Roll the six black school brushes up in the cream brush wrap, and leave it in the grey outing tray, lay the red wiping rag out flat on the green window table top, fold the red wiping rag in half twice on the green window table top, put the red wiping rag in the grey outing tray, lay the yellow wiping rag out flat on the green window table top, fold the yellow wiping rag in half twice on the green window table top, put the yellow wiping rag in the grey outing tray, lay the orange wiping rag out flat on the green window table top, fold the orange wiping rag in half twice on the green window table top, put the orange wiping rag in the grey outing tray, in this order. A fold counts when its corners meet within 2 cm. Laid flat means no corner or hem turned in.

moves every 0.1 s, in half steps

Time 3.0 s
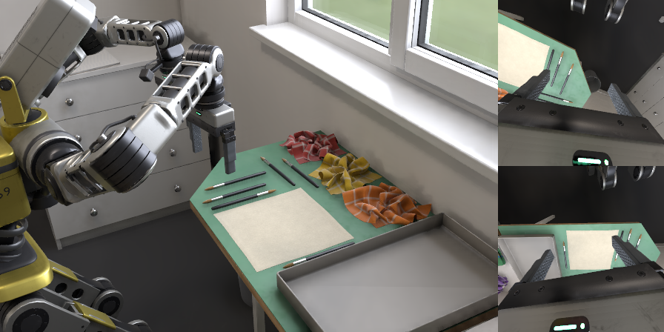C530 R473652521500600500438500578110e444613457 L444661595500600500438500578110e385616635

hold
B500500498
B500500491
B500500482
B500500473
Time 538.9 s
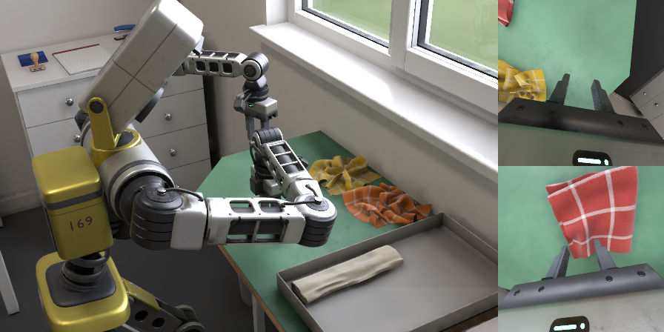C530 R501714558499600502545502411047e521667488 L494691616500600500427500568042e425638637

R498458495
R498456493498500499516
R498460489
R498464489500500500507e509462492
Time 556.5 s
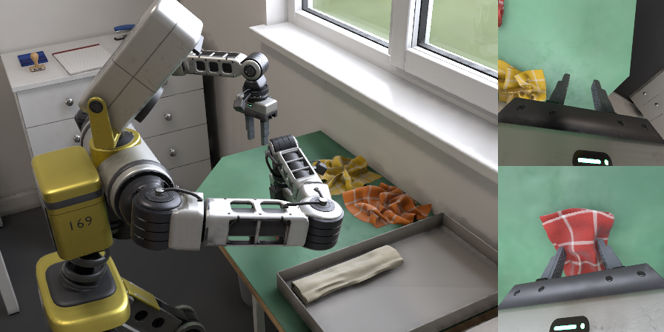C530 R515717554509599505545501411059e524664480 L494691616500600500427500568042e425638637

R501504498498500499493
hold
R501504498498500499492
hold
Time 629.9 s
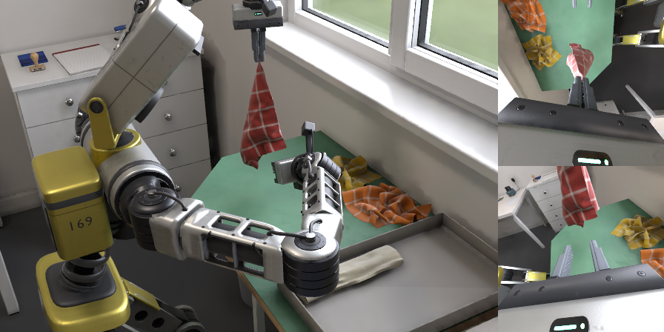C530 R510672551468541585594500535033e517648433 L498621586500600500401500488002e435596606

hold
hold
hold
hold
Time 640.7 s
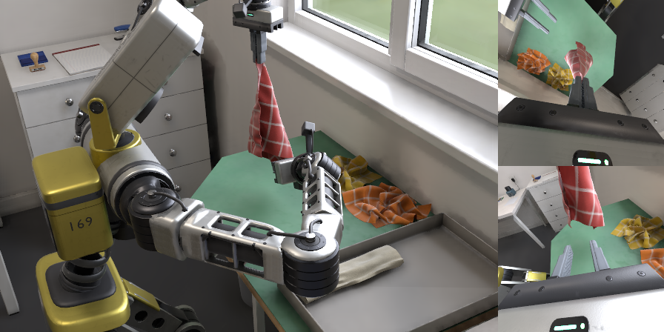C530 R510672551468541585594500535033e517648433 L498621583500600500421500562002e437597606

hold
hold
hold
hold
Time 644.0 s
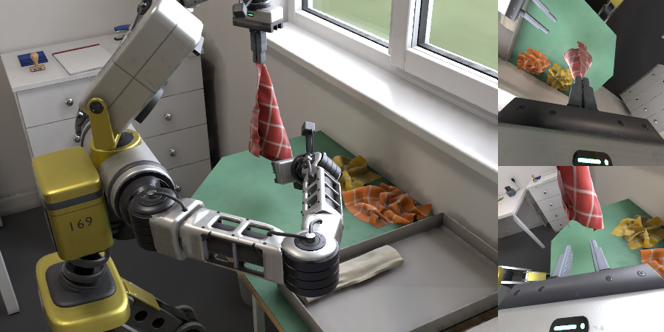C530 R510672551468541585594500535033e517648433 L498621583500600500421500562002e437597606

hold
hold
hold
hold
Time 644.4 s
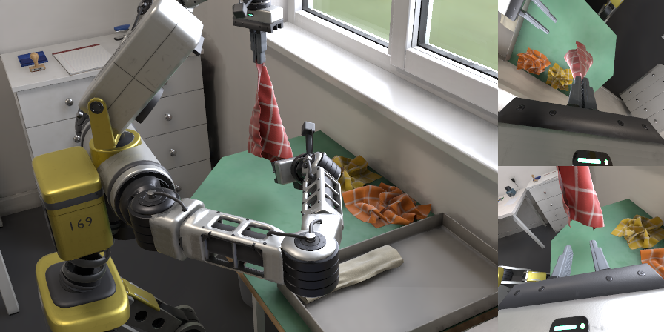C530 R510672551468541585594500535033e517648433 L498621583500600500421500562002e437597606

hold
hold
hold
hold
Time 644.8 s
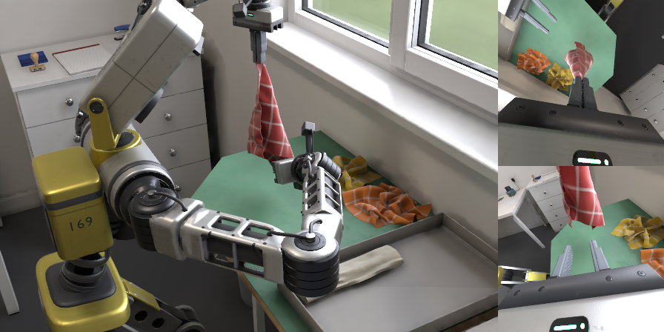C530 R510672551468541585594500535033e517648433 L498621583500600500421500562002e437597606

hold
hold
hold
hold
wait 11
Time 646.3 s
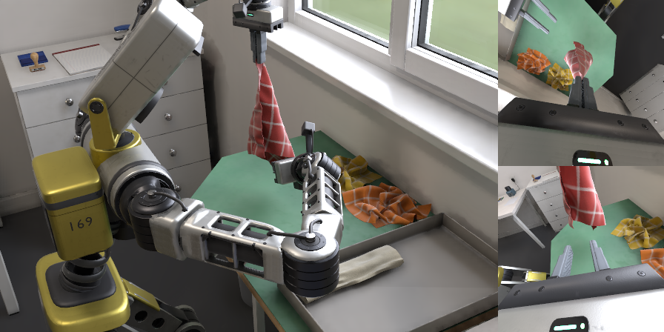C530 R510672551468541585594500535033e517648433 L498621583500600500421500562002e437597606

hold
hold
hold
hold
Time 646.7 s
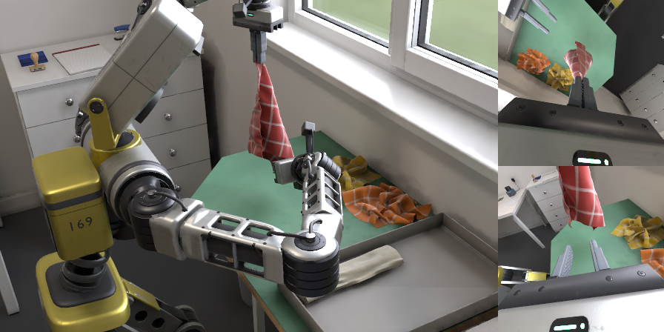C530 R510672551468541585594500535033e517648433 L498621583500600500421500562002e437597606

hold
hold
hold
hold
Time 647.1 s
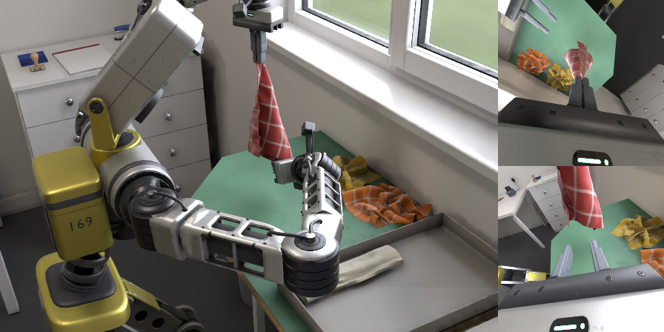C530 R510672551468541585594500535033e517648433 L498621583500600500421500562002e437597606

hold
hold
hold
hold
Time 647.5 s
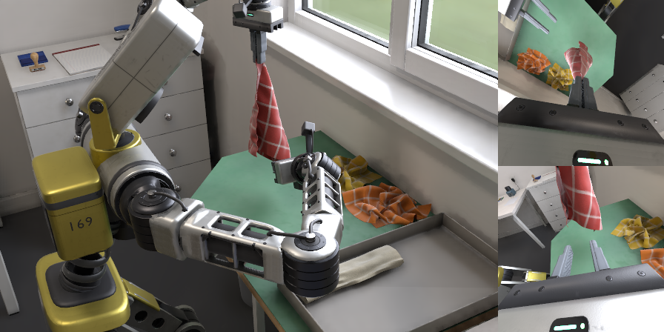C530 R510672551468541585594500535033e517648433 L498621583500600500421500562002e437597606

hold
hold
hold
hold
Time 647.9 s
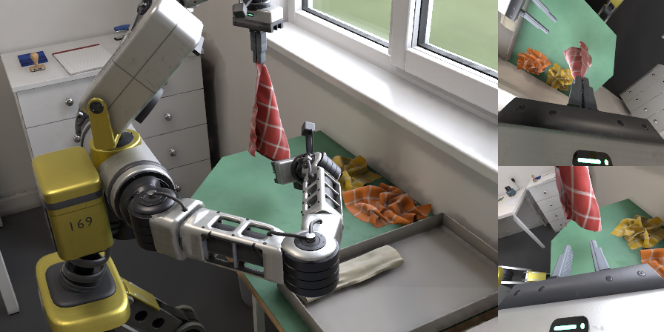C530 R510672551468541585594500535033e517648433 L498621583500600500421500562002e437597606

hold
hold
R497500503504500501500
R491500508506498502497
R488500511506496502500
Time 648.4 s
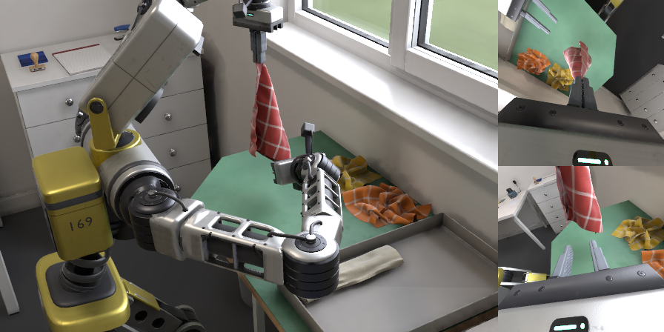C530 R509672552467539586593500536030e517649433 L498621583500600500421500562002e437597606

R485498512506496502500
R485498514505496504500
R484500516505496504496
R483500518508498503500
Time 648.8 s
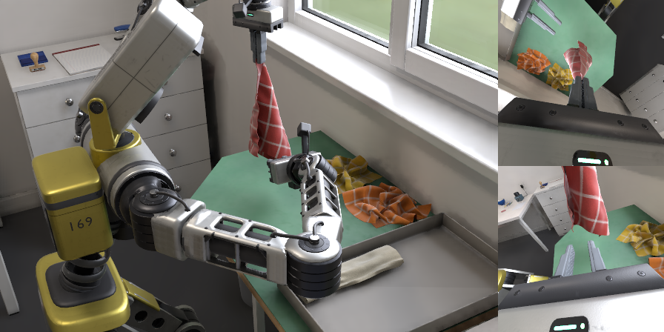C530 R505672555464535586592501539026e518651435 L498621583500600500421500562002e437597606

R482500517508498503500
R479500518506496502500
R478500520506496502496
R480500523506496502500
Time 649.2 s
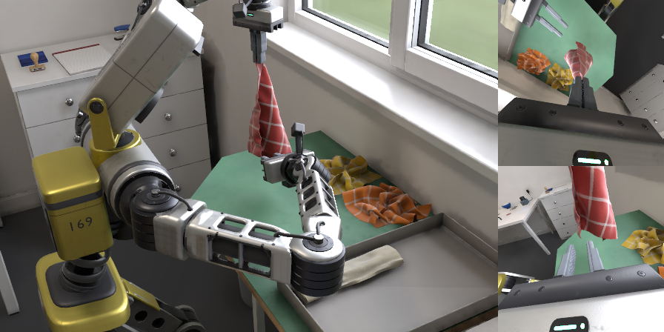C530 R501672559461530587591500541022e520653439 L498621583500600500421500562002e437597606

R480502523506496502500
R480502523508498503500
R481502523508498503500
R482502521
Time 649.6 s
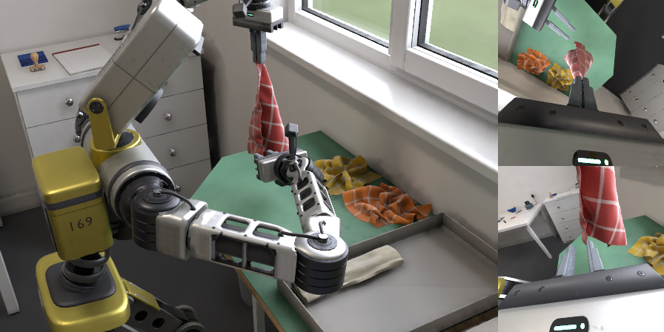C530 R497672563459525588590500543022e521656443 L498621583500600500421500562002e437597606

R482504521501498503497
R482504521500500500497
R486504523500500500500
R487504521
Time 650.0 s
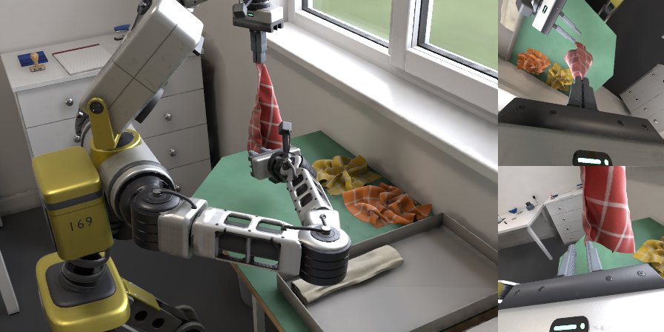C530 R493673568458524587590500543019e523656448 L498621583500600500421500562002e437597606

R489504520
R490502518
R490504516
R493504514
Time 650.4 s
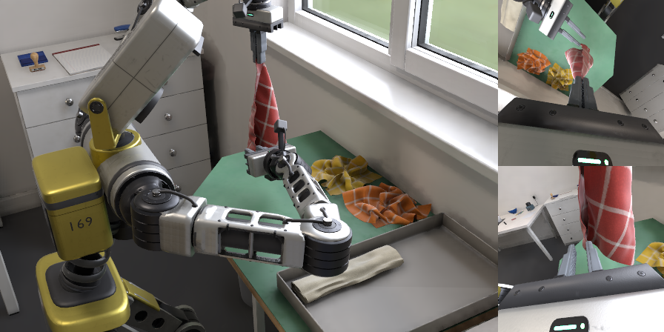C530 R491674572458524587590500543019e524655453 L498621583500600500421500562002e437597606

R496502511
R498502506
hold
hold
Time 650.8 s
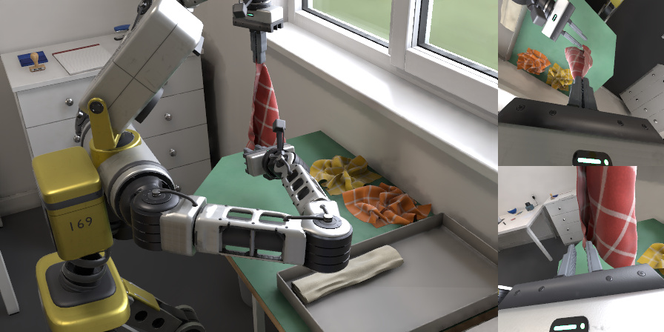C530 R490674574458524587590500543019e525655454 L498621583500600500421500562002e437597606

hold
hold
hold
hold
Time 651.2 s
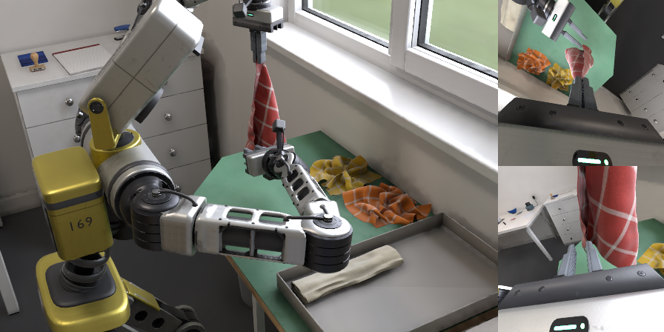C530 R490675574458524587590500543019e525655454 L498621583500600500421500562002e437597606

hold
hold
hold
hold
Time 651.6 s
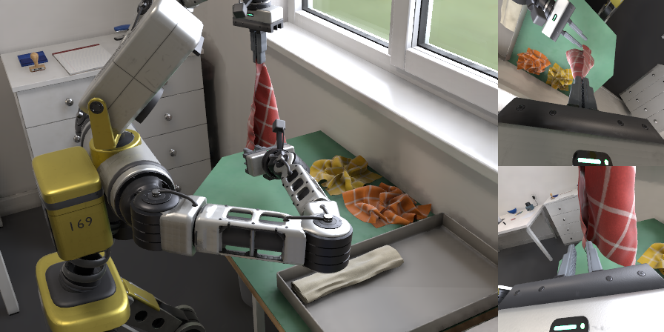C530 R490675574458524587590500543019e525655454 L498621583500600500421500562002e437597606

hold
R501500503
R503500503
R505500504
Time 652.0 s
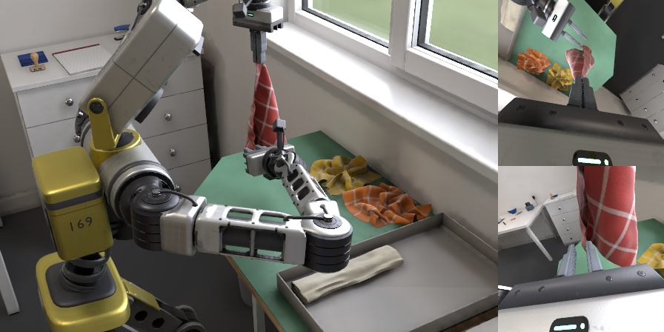C530 R491675574458524587590500543019e525655455 L498621583500600500421500562002e437597606

R506500502
R506502502
R506502502e501494504
Re501492504
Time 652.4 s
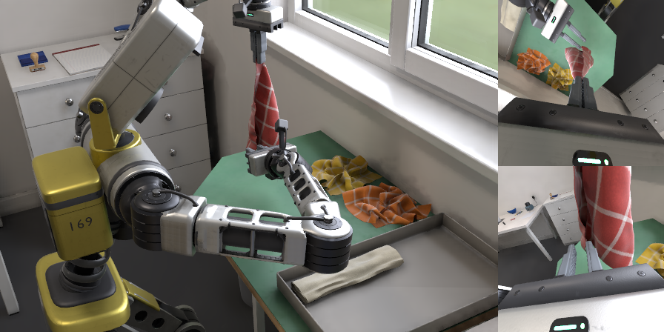C530 R492675574458524587590500543019e525655455 L498621583500600500421500562002e437597606

hold
R500500500
hold
hold
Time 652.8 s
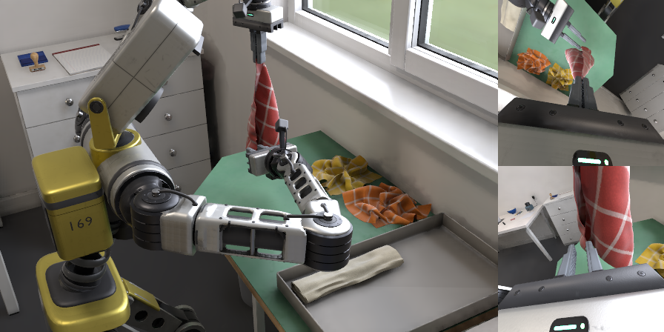C530 R492675574458524587590500543019e525655455 L498621583500600500421500562002e437597606

hold
hold
hold
hold
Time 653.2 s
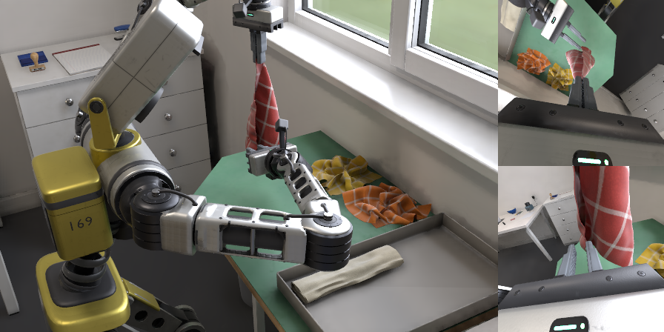C530 R492675574458524587590500543019e525655455 L498621583500600500421500562002e437597606

hold
hold
hold
hold
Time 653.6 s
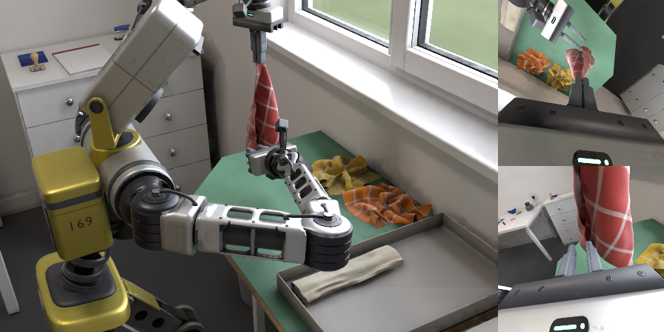C530 R492675574458524587590500543019e525655455 L498621583500600500421500562002e437597606

hold
hold
hold
hold
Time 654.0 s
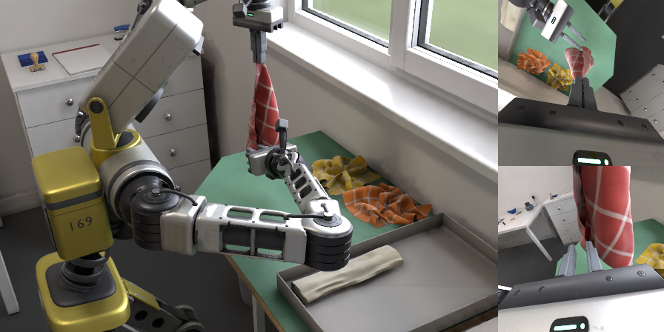C530 R492675574458524587590500543019e525655455 L498621583500600500421500562002e437597606

hold
hold
R501500498
R501498496
R503498492
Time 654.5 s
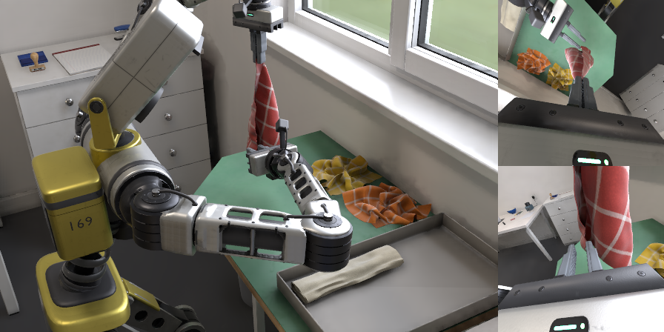C530 R492675574458524587590500543019e525655455 L498621583500600500421500562002e437597606

R503498492
R505500491
R505498491
R506498489
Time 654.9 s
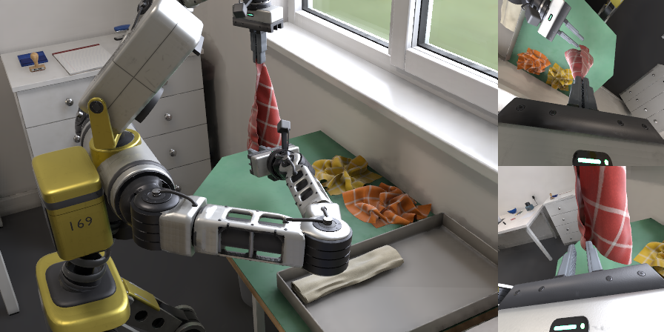C530 R493674572458524587590500543019e524655453 L498621583500600500421500562002e437597606

R504498489500500500503
R504498489500500500503
R506498489
R505498491
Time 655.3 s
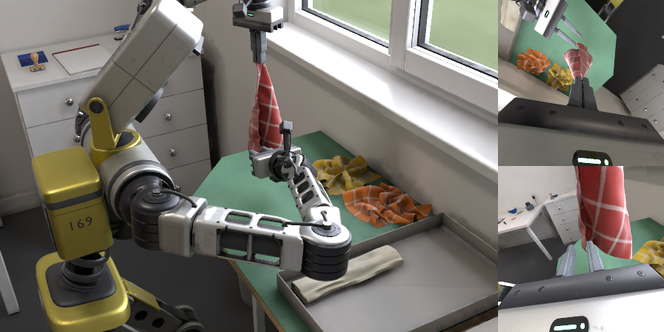C530 R494674570458524587590500543022e524655450 L498621583500600500421500562002e437597606

R503500492
R502498494
R502498494
hold
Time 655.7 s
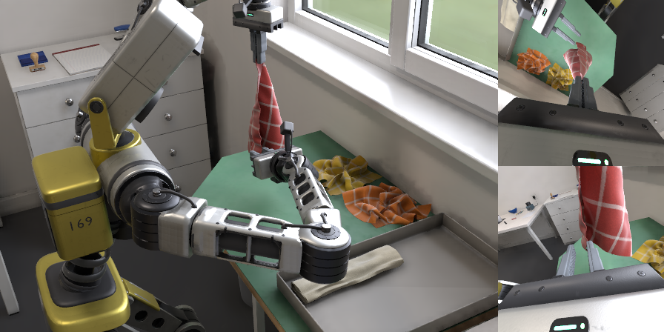C530 R495674568458525587590500543022e523656449 L498621583500600500421500562002e437597606

R501500498
hold
hold
hold
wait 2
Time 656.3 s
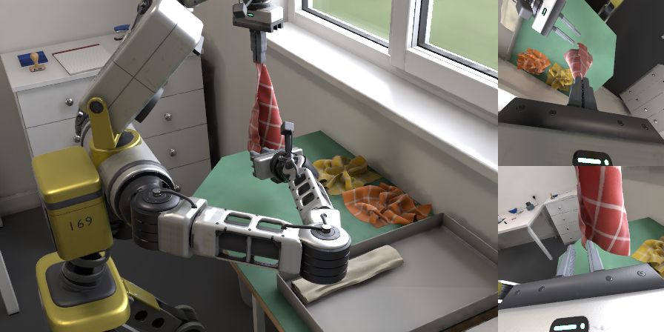C530 R495674568458524587590500543022e523656448 L498621583500600500421500562002e437597606

hold
hold
hold
hold
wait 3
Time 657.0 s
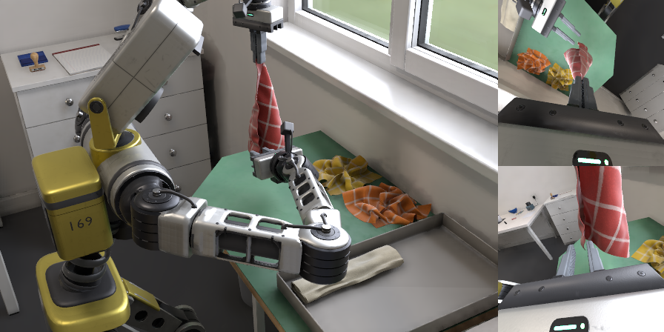C530 R495674568458524587590500543022e523656448 L498621583500600500421500562002e437597606

hold
hold
hold
hold
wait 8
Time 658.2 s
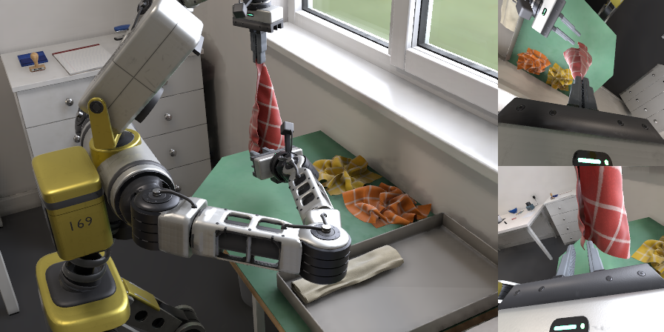C530 R495674568458524587590500543022e523656448 L498621583500600500421500562002e437597606

hold
hold
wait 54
R503500503
R505500504
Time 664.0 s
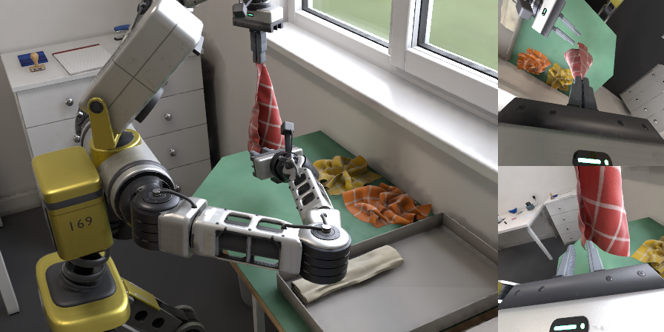C530 R495674568458524587590500543022e523656449 L498621583500600500421500562002e437597606

R507500504
R507500504
R502502505
R498502506
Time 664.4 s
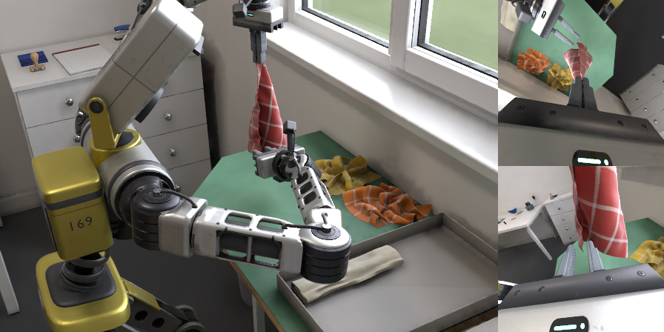C530 R496674569458524587590500543022e523656449 L498621583500600500421500562002e437597606

R495502509
R494502511
R494504513
R494504513
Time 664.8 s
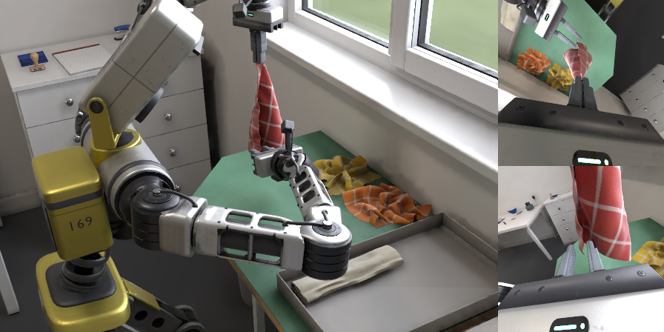C530 R495674572458524587590500544022e524656452 L498621583500600500421500562002e437597606

R494502513
R494502511
R497502509
R497502508
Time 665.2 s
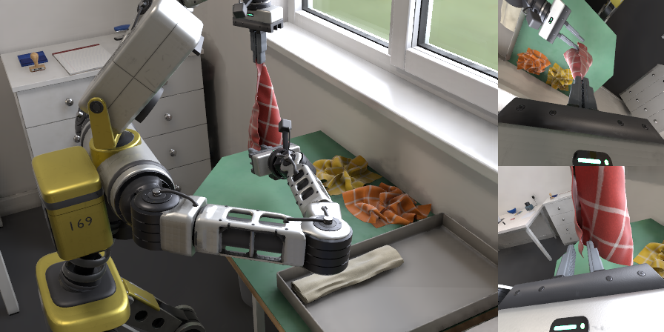C530 R494675574458524587590500543022e525656454 L498621583500600500421500562002e437597606

hold
hold
hold
R500500500500500500497
R497500501500500500492
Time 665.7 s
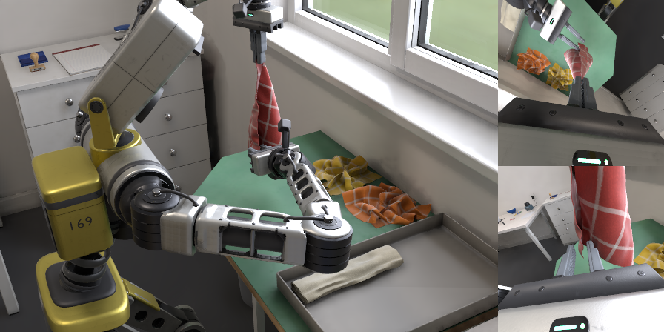C530 R494675574458525587590500543014e525656455 L498621583500600500421500562002e437597606

R497500503
hold
hold
R500500500500500500493
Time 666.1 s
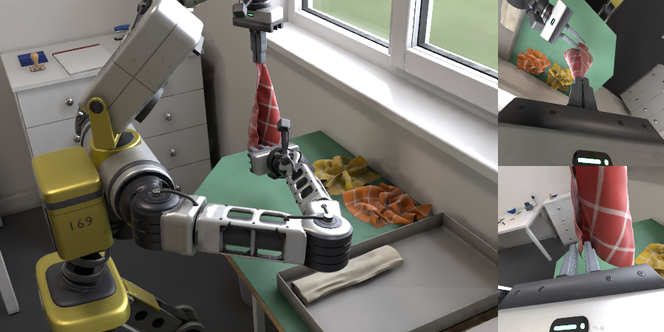C530 R493675575458524587590500543005e525656455 L498621583500600500421500562002e437597606

R500500500500500500486
hold
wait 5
R501500498
R504498495496500499500 L500500500498498499500
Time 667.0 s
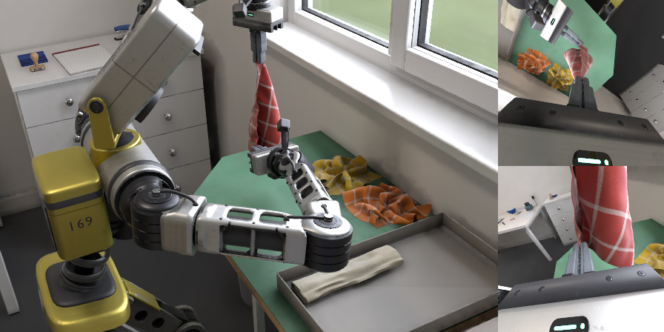C530 R493675575458525587590500543002e525656455 L498621583500600500421500562002e437597606

R508496490492500497500 L500500500496494499500
R511494487491500495500 L500500500494492498500
R515494482487500494500 L500500500492488497500
R516492478484500492500 L500500500492486497500
